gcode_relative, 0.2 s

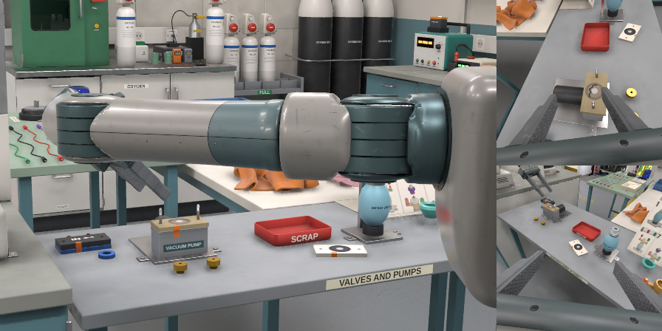R 535 -60 275, 44 74 -51, 85 -53 -3, 128. L 658 610 146, 47 -55 -69, -76 -65 0, 80. Base. Camera -1016 413 568, 98 0 -22, 0 -100 2

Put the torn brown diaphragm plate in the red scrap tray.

T2 G91 G1 X-6.0 Y-13.3 Z-1.3 A0.0 B0.0 C-7.1 S80.1
